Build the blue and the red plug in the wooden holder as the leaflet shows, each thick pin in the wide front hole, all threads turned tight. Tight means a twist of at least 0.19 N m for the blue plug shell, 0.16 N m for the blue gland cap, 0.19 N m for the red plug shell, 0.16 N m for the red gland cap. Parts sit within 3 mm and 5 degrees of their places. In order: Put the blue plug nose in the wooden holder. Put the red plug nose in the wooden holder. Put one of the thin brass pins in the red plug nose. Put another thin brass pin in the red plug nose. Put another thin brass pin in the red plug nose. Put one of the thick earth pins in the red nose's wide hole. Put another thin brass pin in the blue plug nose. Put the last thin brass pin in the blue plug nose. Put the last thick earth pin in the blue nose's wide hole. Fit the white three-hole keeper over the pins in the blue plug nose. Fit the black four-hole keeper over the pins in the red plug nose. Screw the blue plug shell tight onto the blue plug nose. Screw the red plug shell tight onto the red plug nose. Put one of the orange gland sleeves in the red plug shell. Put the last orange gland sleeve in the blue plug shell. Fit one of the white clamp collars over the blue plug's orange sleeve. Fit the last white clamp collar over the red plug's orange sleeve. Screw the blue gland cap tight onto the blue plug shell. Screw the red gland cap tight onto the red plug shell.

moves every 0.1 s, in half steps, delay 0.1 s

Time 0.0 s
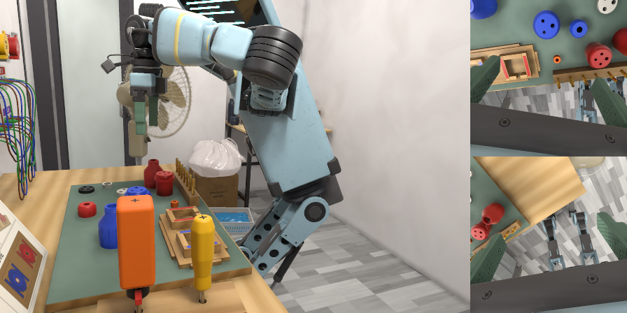C514 R427514547499600500499500600110e445481619 L449537449500600500498500600110e517495415

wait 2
L496500500500500502500
L492502500500502504500
L488504500500504508500
L482504501502506512500e502504500
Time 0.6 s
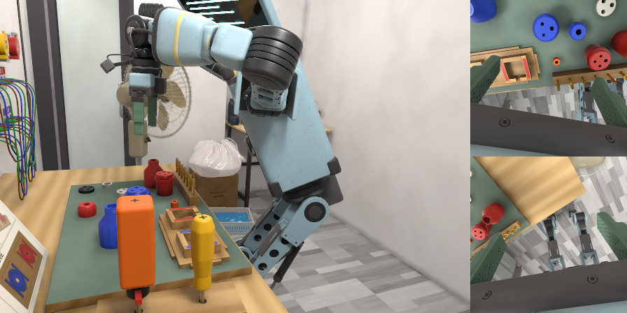C514 R427514547499600500499500600110e445481619 L447537449497600500499500600110e517495415

L476502501503508514500e504500500
L470502501501508516500e502504498
L466504503501510520500e502510498
L460502502503512524500e508514496
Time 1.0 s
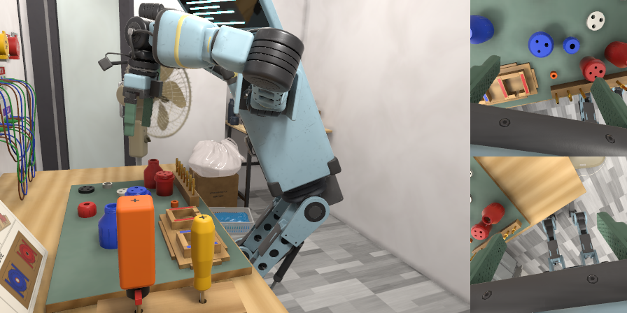C514 R427514547499600500499500600110e445481619 L441538450484599502507499600110e517496414

L456498502503514526500e506512496
L452496504499516528500e504512496
L448494506497518532500e504514496
L444488508497520536500e506516496
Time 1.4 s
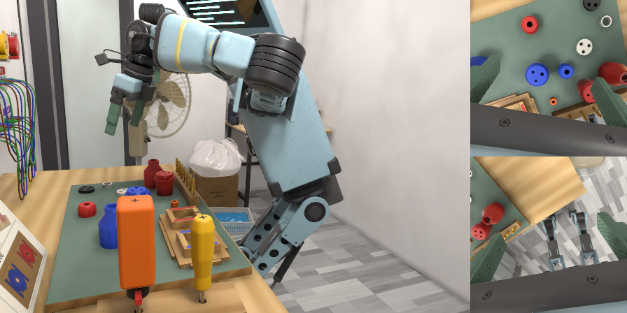C514 R427515547499600500499500600110e445481619 L432538450467594505517500599110e518498414

L442482508498522538500e506516496
L442480510496524540500e504520496
L441472514494526544500e502522496
L443464518492528546500e502522496
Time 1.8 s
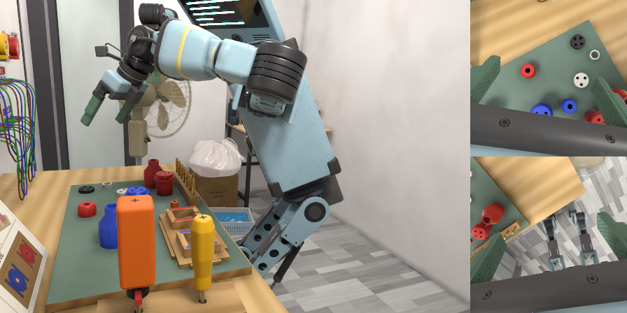C514 R427514547499600500499500600110e445481619 L419534453442581511533511594110e519501413

L447458522488528549500e502522496
L449452526486530551500e500522496
L453444530482532553500e500520496
L461438534480532555500e500522496
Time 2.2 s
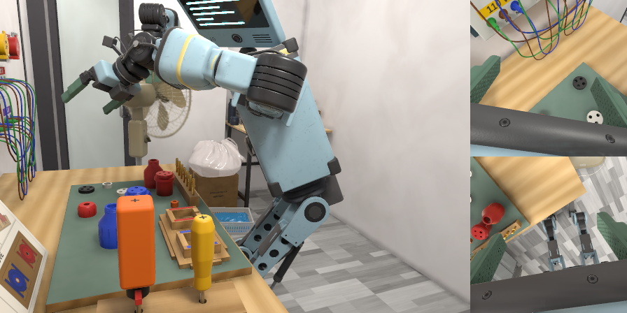C514 R427514547499600500499500600110e445481619 L406522459417552522545539580110e519507412

L472434541478532559500e498520498
L482430549476532561500e498518498
L494428554473534563500e496520498
L506428560473534565500e494522498
